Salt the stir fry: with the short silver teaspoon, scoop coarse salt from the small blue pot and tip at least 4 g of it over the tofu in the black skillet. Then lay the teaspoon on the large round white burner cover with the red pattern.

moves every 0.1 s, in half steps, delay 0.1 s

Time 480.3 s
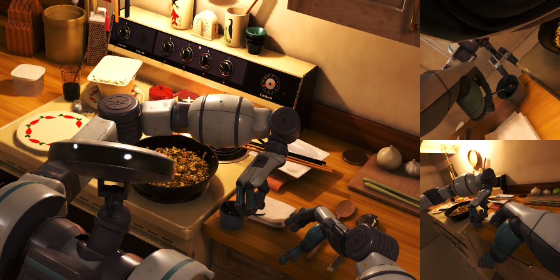C532 R566762568432570523523490597098t521499653i530617655m506617655e596745418 L547777613509594468555522581000t525451633i528431636m509446588e454742660

L503496513485474484500
L497498512486484482500
L492504508487492483500
L490508506495498493500
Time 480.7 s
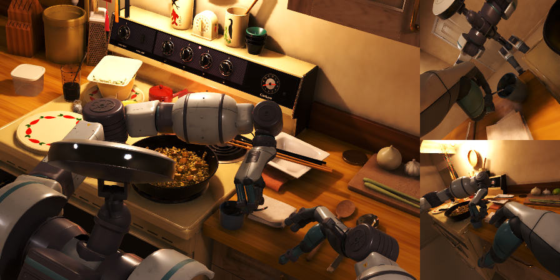C532 R566762569432570523523490597098t521499653i530617655m506617655e596745418 L548777615524589462547524585000t525451633i528431636m509446588e444748664

L491510504503498505500
L496508501509498514500
L500508498512498519500e524472493
L507506497515498524500e533466489
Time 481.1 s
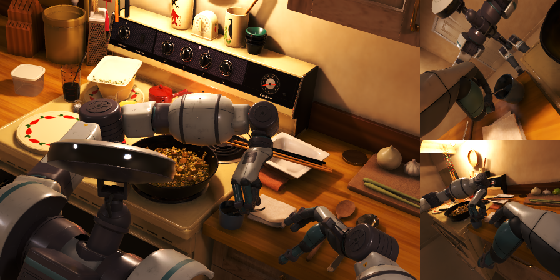C532 R566762568432570523523490597098t521499653i530617655m506617655e596745418 L546778616518593466544523587000t525451633i527431636m509446588e445746664

L511506496519496527500
L513508497518496529500
L511506496519496527500e550462480
L512504494519498527500e548462478
